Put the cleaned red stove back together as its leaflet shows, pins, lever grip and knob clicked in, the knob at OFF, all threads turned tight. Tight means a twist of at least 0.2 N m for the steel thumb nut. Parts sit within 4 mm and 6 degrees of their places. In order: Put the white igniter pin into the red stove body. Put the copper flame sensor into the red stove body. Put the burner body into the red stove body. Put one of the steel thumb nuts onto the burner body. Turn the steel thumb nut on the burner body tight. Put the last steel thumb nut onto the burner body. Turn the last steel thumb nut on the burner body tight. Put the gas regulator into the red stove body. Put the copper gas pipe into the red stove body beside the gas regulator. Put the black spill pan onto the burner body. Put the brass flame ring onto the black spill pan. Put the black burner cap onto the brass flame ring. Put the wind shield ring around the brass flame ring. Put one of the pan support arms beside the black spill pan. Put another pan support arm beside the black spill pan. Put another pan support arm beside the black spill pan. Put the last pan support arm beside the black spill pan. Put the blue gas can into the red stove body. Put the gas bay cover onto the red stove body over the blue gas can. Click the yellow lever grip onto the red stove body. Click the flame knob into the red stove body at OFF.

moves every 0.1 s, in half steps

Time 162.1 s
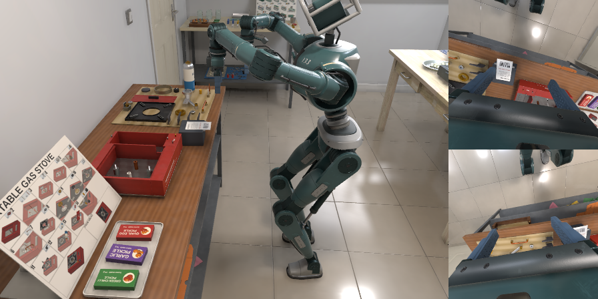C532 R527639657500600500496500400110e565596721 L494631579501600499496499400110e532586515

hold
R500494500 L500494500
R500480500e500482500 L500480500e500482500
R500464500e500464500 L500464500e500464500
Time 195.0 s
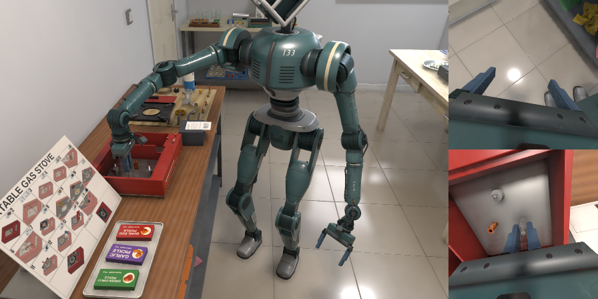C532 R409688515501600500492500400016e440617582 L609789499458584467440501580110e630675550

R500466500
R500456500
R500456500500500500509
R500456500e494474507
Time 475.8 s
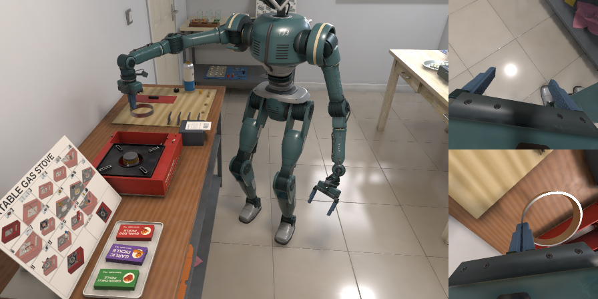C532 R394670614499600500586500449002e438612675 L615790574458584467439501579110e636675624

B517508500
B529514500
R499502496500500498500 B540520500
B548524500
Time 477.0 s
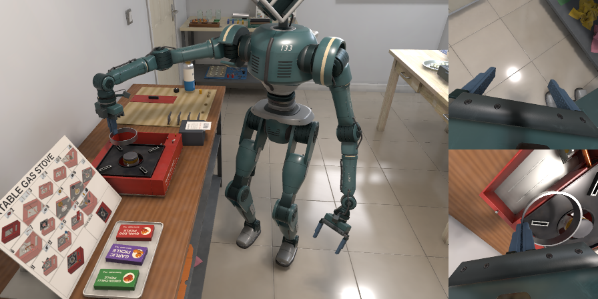C532 R387670553500600500586500449002e432612615 L609790514458585467439501579110e630675565

B510504500
hold
hold
hold
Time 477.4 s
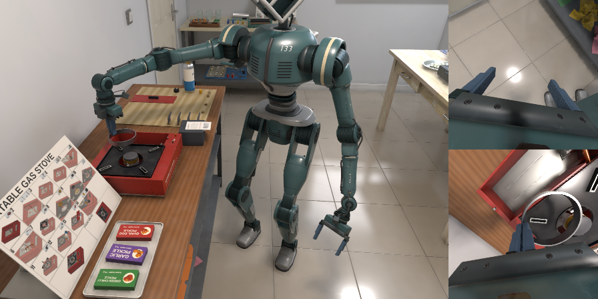C532 R387670552500600500586500449002e431612613 L609790513458584467439501579110e630675563

hold
hold
hold
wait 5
R500498502
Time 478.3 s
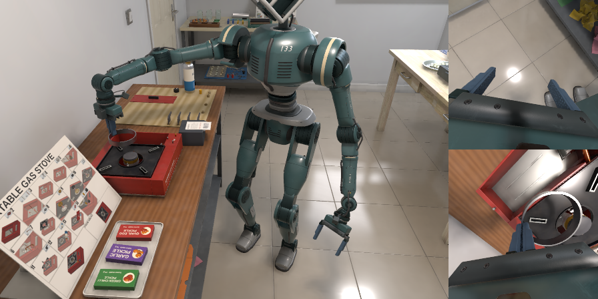C532 R387670552500600500586500449002e431612613 L609790513458584467439501579110e630675563

hold
hold
hold
R515500489500514500500
R529502476500528500500
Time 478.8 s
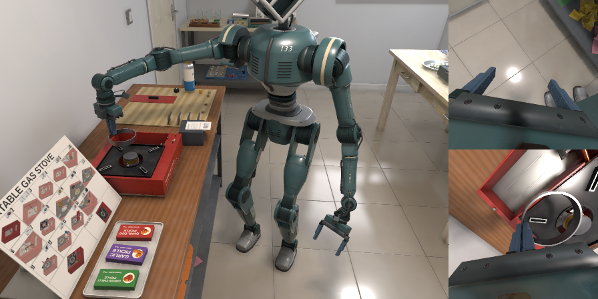C532 R388670551500600500584500446002e431612613 L609790513458584467439501579110e630675563

R535502467500534500500
R535500467500534500500
R534500469500534500500
R534502469500536500500
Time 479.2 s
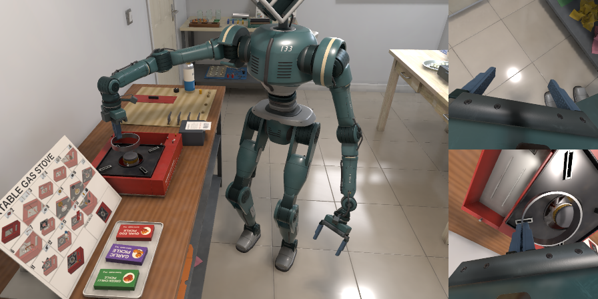C532 R395670545500600500568500427002e432613611 L609790513458584467439501579110e630675563

R534506469498536500500
R534510469498534500500
R531518475500528500500
R524522479500524500500
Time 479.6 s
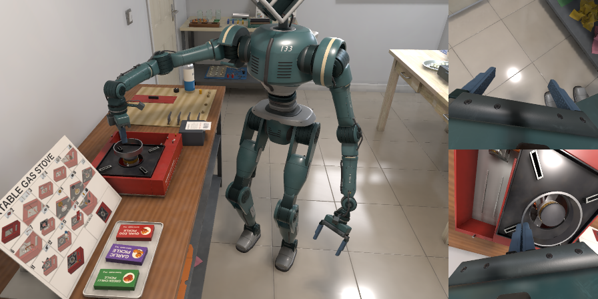C532 R402672539500600500549500413002e433615608 L609790513458584467439501579110e630675563

R513516489500514500500
R505506497
R500502500
hold
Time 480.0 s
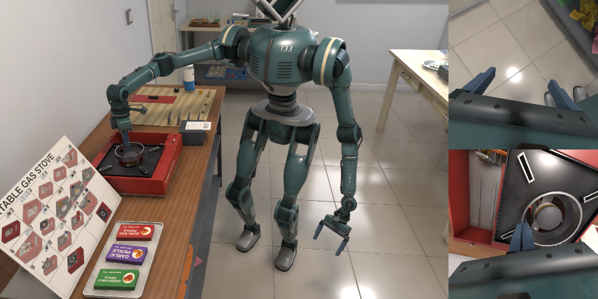C532 R404674537500600500543500410002e434616607 L609790513458584467439501579110e630675563

hold
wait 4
R502508500
R502518499498502501500
R502524499
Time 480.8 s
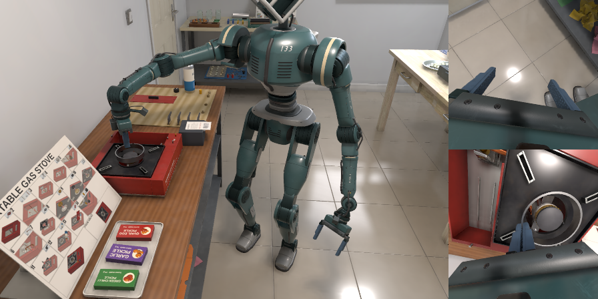C532 R404676537500600500543500410002e434617607 L609790513458584467439501579110e630675563

R500522498497502503500
R502516499
R502510500
R500506500
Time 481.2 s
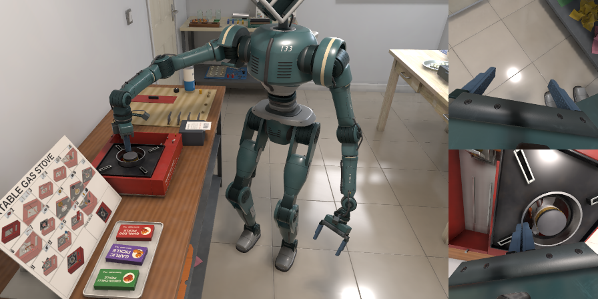C532 R405680537498600498542499409002e434618608 L609790513458584467439501579110e630675563

R498504500
R498502500
R498500500
R496500499
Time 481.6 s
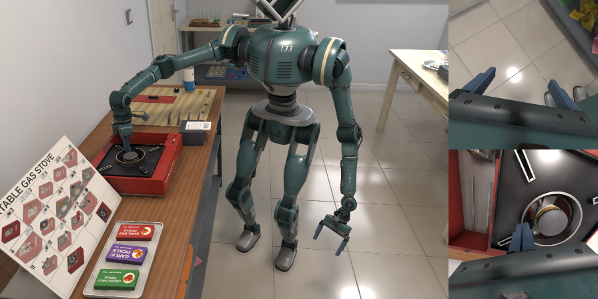C532 R404681537498600498542499409002e434619607 L609790513458584467439501579110e630675563

R496500499500500498500
R499502498501500496500
R500504498501500496500
R502504499
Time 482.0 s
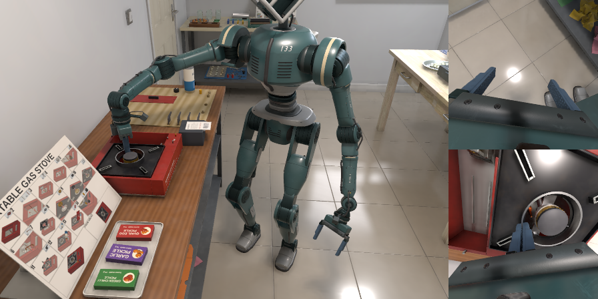C532 R404681537500600499542499409002e435619606 L609790513458584467439501579110e630675563

R501504502500500498500
hold
hold
R500502500
hold
R500502500500500500510
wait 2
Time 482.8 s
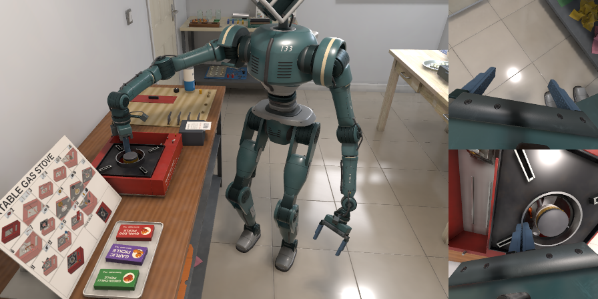C532 R404681537501600499542499409002e435619606 L609790513458584467439501579110e630675563

hold
hold
hold
hold
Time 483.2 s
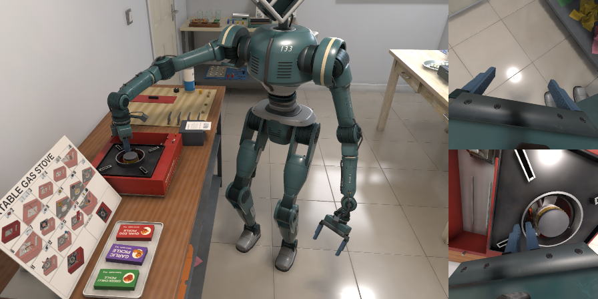C532 R404682537501600499542499409012e435619606 L609790513458584467439501579110e630675563

hold
R500484500e496488499
R501472504500498500500e492480506
R507472529500492500500
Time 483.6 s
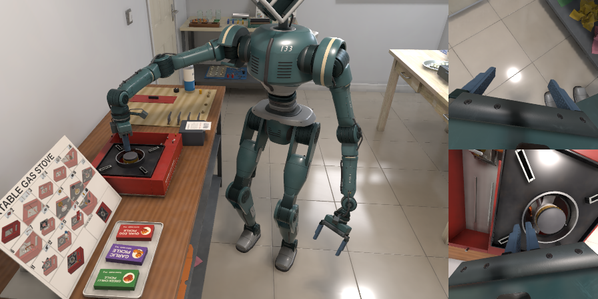C532 R404678538501600499543499410012e434617606 L609790513458584467439501579110e629675563

R514484559500484500500
R520494585500476500500
R525500599500472500511
R526504603502470499500
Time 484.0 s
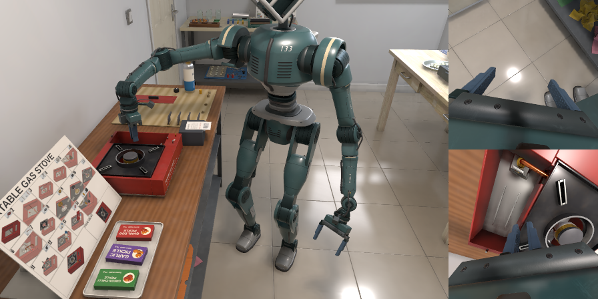C532 R408677553500600499556499417016e430615625 L609790513458584467439501579110e630675563

R526504603502468499500
R526504603500468498500
R526504603500470500500
R528504604500470500500
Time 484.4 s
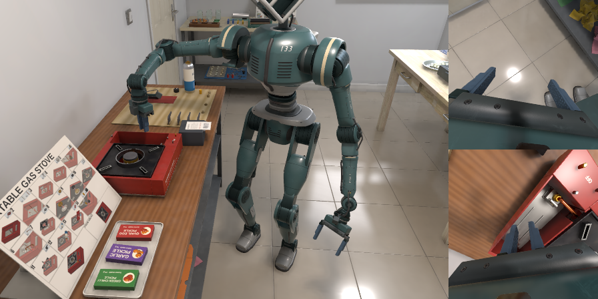C532 R414678577500600499575500434023e432612648 L609790513458584466439501579110e630675563

R529506602500470498500
R526508603502470499500
R524510603502470500500
R525512601500470500500
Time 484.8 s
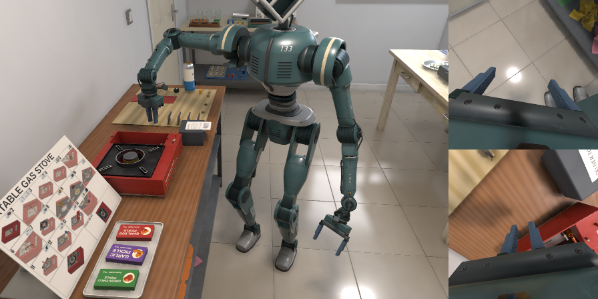C532 R419679599500600500588500452023e439603667 L609790513458584466439501579110e630675563

R527512601500470498500
R527514601500470498500e550458564
R526514603502470500500e557460563
R527512601500470500500
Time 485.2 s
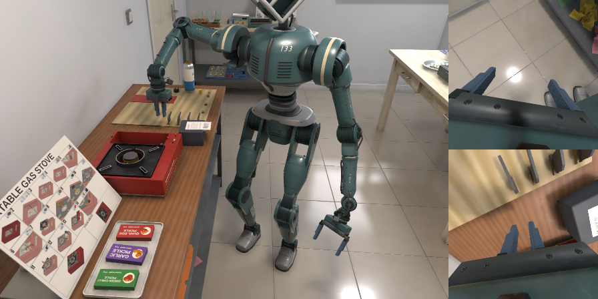C532 R425682621500600500596500472023e450594681 L609790513458584467439501579110e630675563

R527512601500472500500
R522512588500476500500
R518510570502480500500
R511504540502488499500
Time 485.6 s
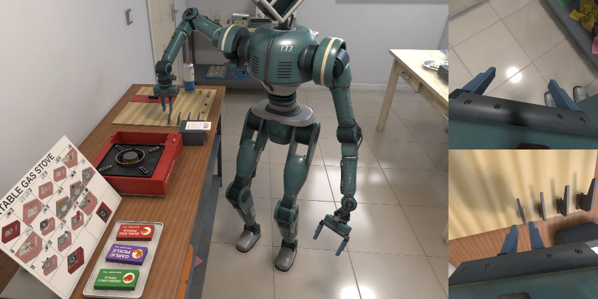C532 R429685638500600500599500488023e461585689 L609790513458584466439501579110e629675563

R502502515
R498500501500498500500
hold
hold
hold
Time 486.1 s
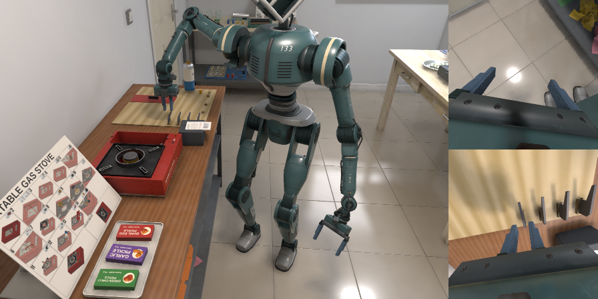C532 R429684638500600500599500490023e462584690 L609790513458584467439501579110e629675563

hold
hold
R500528498500502500500
R501556496
R500560498499502498500
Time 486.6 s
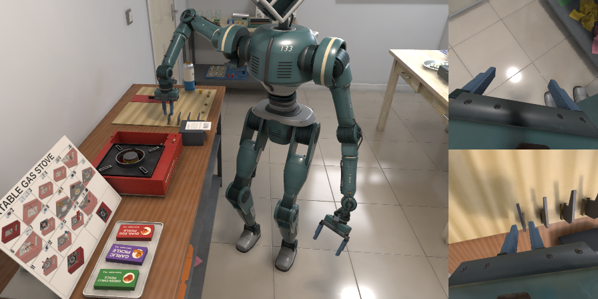C532 R429692638500600500599500489023e459586688 L609790513458584467439501579110e629675563

R500544500
R500524500
hold
hold
R500500500500500500477
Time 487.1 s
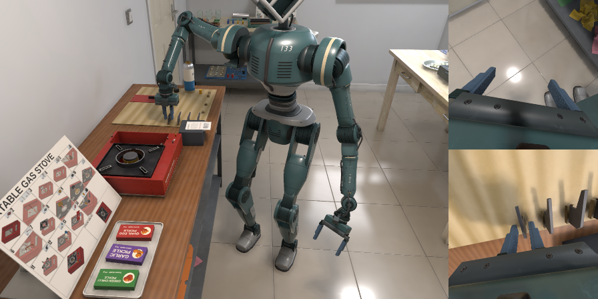C532 R429696638501600499599499488023e455589685 L609790513458584467439501579110e629675563

hold
R500500500
hold
hold
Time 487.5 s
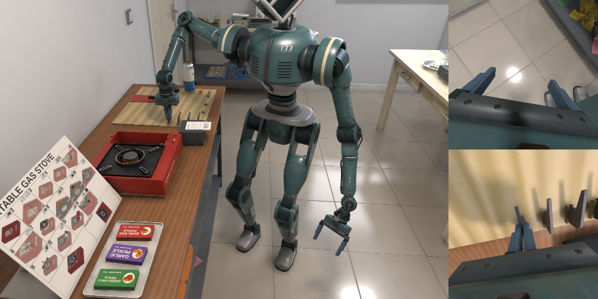C532 R429696638501600499599499488004e455589685 L609790513458584467439501579110e629675563

hold
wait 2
R500488500
R499476498500502500500e514496512
R494466482500512502500e510502509
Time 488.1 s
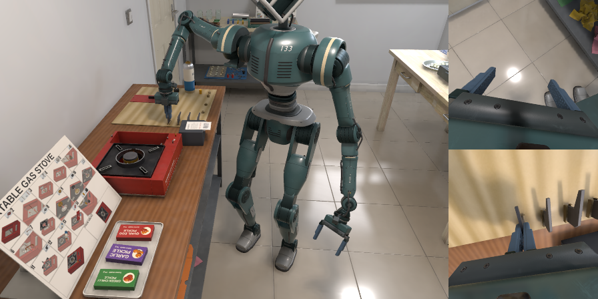C532 R429694638501600499599499488004e457588686 L609790513458584467439501579110e629675563

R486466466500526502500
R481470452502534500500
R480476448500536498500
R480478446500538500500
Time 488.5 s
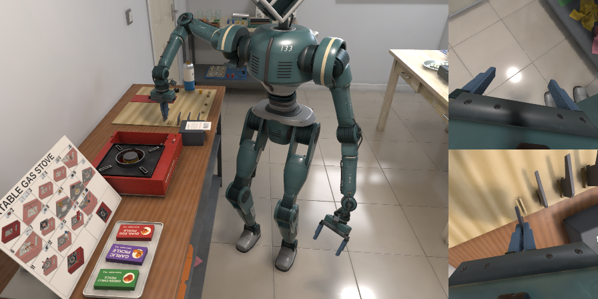C532 R426688629501600500594499467004e454591685 L609790513458584467439501579110e629675563

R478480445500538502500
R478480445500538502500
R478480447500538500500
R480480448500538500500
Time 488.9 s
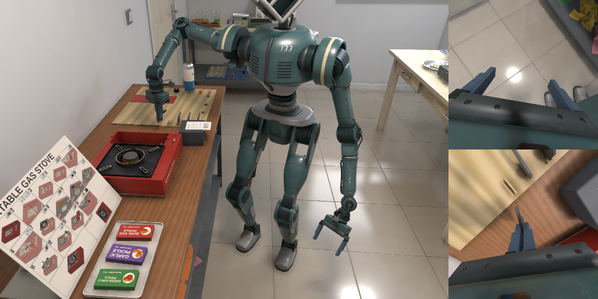C532 R421683617500600500581500442004e449595680 L609790513458584467439501579110e629675563

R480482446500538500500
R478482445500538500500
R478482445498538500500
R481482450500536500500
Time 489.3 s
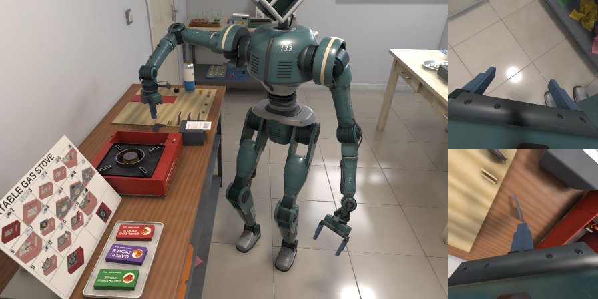C532 R418680607500600500565500424000e443600673 L609790513458584467439501579110e629675563

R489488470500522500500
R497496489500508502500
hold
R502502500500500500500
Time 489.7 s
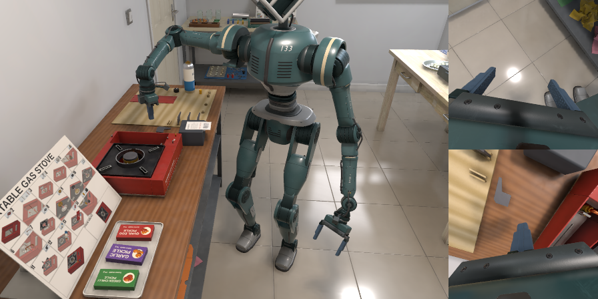C532 R416678602500600500554500416000e441601670 L609790513458584467439501579110e629675563

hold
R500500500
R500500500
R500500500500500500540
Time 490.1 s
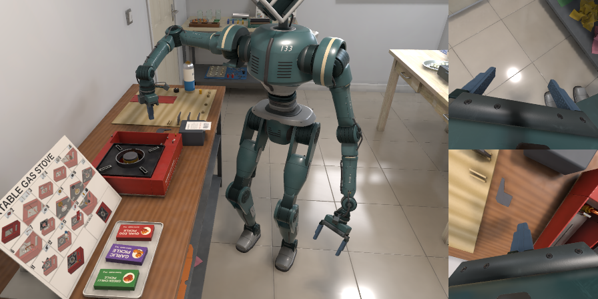C532 R416678602500600500554500416000e441601670 L609790513458584467439501579110e629675563

R500500500500500500540
R500500500500500500540
R500500500500500500540
R500500500500500500540
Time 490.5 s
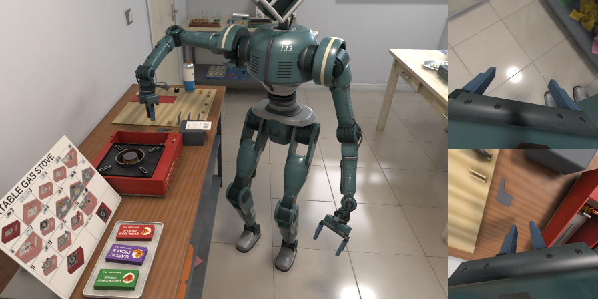C532 R416678602500600500554500416026e441601670 L609790513458584467439501579110e629675563

R500500500500500500540
R500500500500500500535
hold
hold
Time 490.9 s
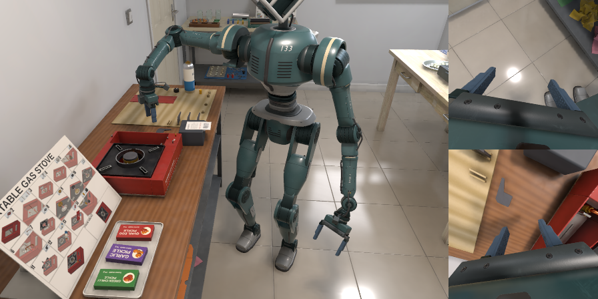C532 R416678602500600500554500416066e441601670 L609790513458584467439501579110e629675563

hold
hold
hold
R503502511495490503516
R507504522488478507500
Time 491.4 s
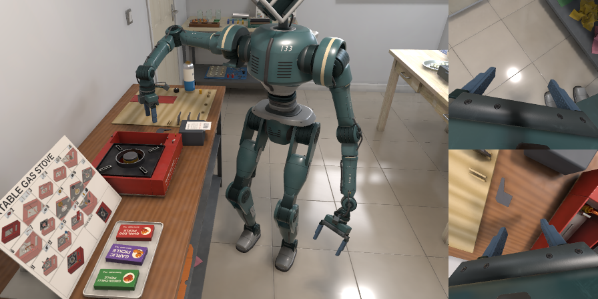C532 R416678603500600499556499417070e442601671 L609790513458584467439501579110e629675563

R509508529485472511500
R511512530485470511500
R513518532485470509500
R511518531484470508500
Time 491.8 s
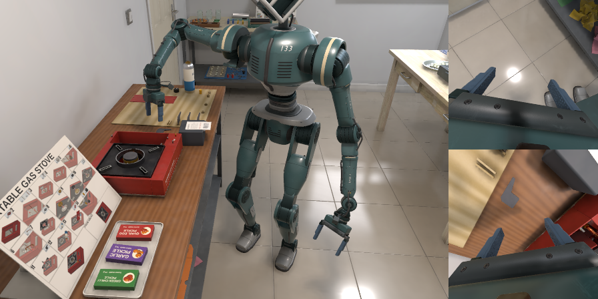C532 R418681609494599487572496431086e448595679 L609790513458584467439501579110e629675563

R511518531483470510500
R511518531483470510500
R513518530485470511500
R513518530485470509500
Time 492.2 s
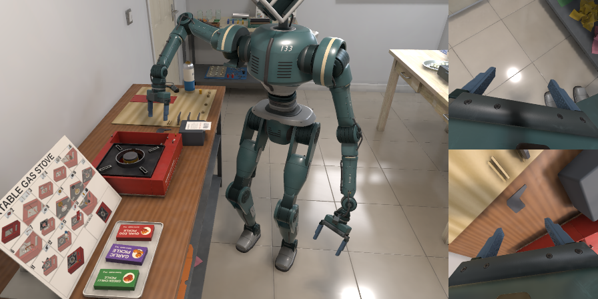C532 R420685615491596473586494449086e455589685 L609790513458584466439501579110e629675563

R513518530485470509500
R513516532483470510500
R513516532483470510500
R513516532485470511500
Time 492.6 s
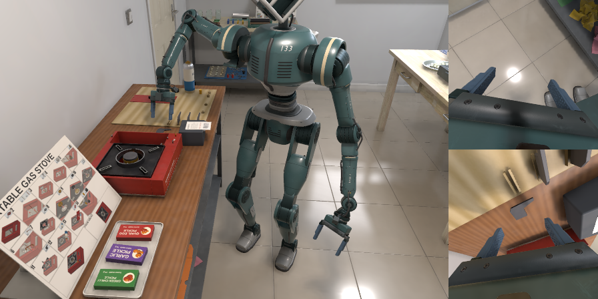C532 R423688622491591460595496469086e461587690 L609790513458584467439501579110e629675563

R513518530485470511500
R512516528485472509500
R510510517490480506500
hold
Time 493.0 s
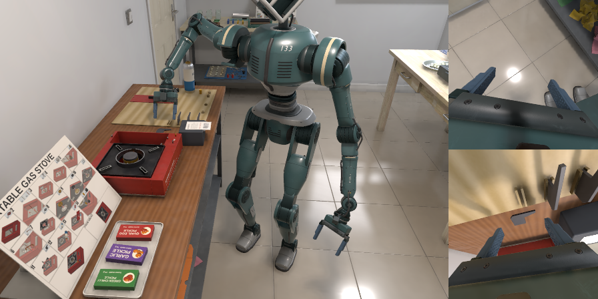C532 R425691628494586450599500487086e468593696 L609790513458584466439501579110e629675563

hold
hold
hold
hold
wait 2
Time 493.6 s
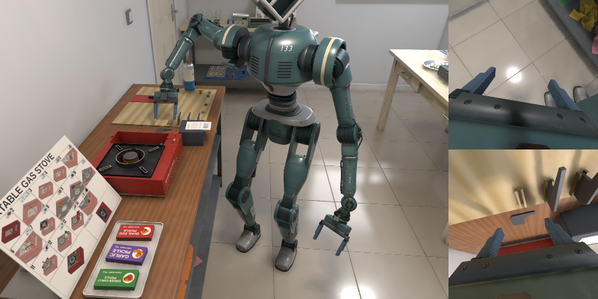C532 R426691628494587450599500488086e468593696 L609790513458584467439501579110e629675563

R496518491500502500500
R495536480500502498500
R494546474500502498500
R494544474
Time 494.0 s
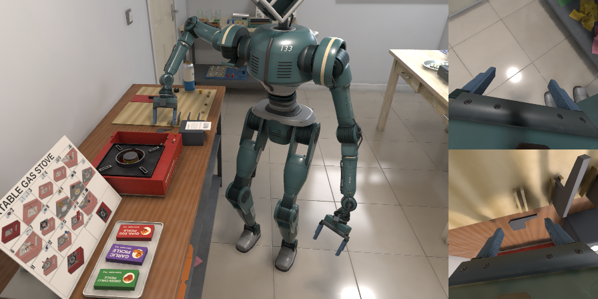C532 R425698623494587450599499487086e462596692 L609790513458584467439501579110e629675563

R497536481
R499526485
R499514494
hold
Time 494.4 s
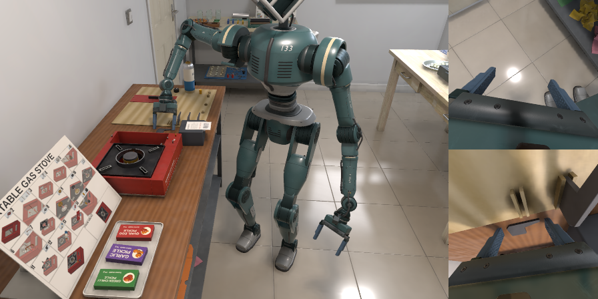C532 R424703621494587450599500487086e457598689 L609790513458584467439501579110e629675563

R500504498500500500460
R500504498500500500460
R500504498500500500460
R498504500500500500460
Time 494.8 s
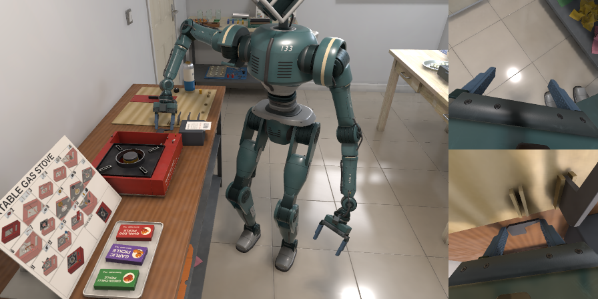C532 R424703621494587450599500487067e457598688 L609790513458584466439501579110e629675563

R498504500500500500490
R500504500500500500490
R500504500500500500490
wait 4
R500474490504492499500
R501448478511484498500
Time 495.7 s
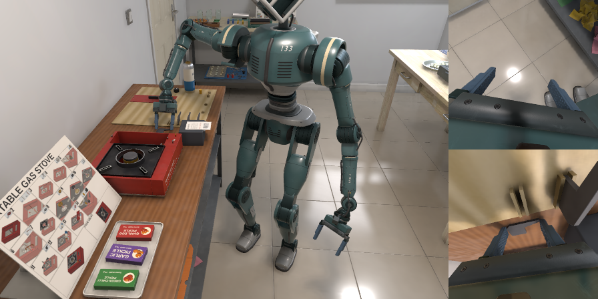C532 R424701620495587451599499488067e457597688 L609790513458584466439501579110e629675563

R503440464516476500500
R505450456518472500500
R506458452520468501500e475508477
R503462453522468501500e473518477
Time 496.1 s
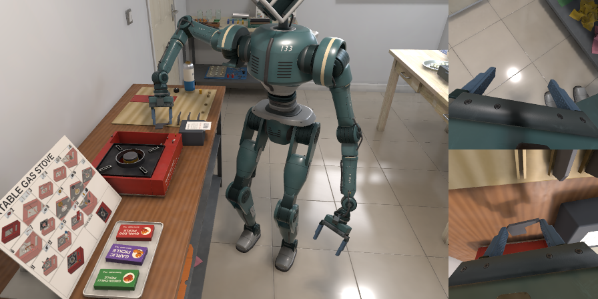C532 R425690612503593463600500508067e454594685 L609790513458585467439501579110e629675563

R503460453522468503500
R503460453519468505500
R503460453519468505500
R501460453519468507500
